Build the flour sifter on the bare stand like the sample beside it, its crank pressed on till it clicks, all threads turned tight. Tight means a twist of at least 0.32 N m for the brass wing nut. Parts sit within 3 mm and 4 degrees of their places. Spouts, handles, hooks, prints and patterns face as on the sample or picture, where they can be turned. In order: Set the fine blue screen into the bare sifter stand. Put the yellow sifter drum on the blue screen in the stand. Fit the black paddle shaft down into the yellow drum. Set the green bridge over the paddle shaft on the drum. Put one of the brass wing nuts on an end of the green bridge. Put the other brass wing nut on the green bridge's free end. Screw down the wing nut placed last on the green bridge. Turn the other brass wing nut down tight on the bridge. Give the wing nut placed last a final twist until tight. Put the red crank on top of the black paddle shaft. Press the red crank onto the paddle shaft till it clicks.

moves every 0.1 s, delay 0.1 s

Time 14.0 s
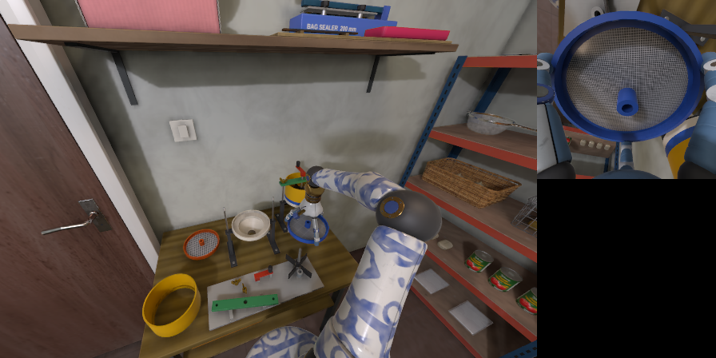C532 R537643386500600501478499598142t500408640i581547639m420546640e561556311

R449478490500494501500e480490500
R449481490e479491501
R448484490e478493503
R448487490e478495506
R447491490e478498508
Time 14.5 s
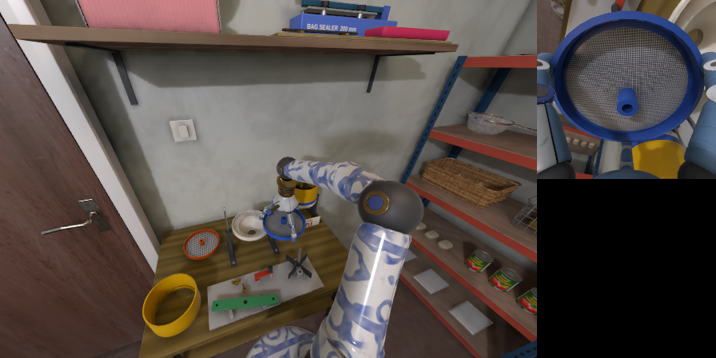C532 R511632381500600501468499595142t500408640i581547639m420546640e550551311

R449496490
R457503491
R468509494
R483515497
R493517499
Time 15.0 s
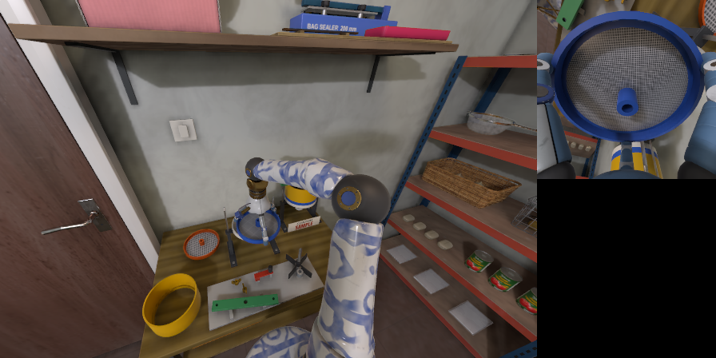C532 R486633376500600501468499595142t500408641i581547639m420546640e539551317

R499511499
hold
Ri482489508m516491507
R500500500
R499500502
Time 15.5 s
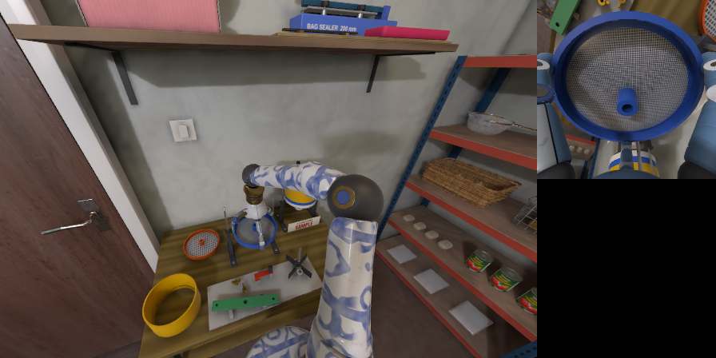C532 R485637376499600501468499595142t500408641i581547639m420546640e539552318

R496501511
R493502520499500500500
R491505526e493520525
R490505529
R490506529500500500500
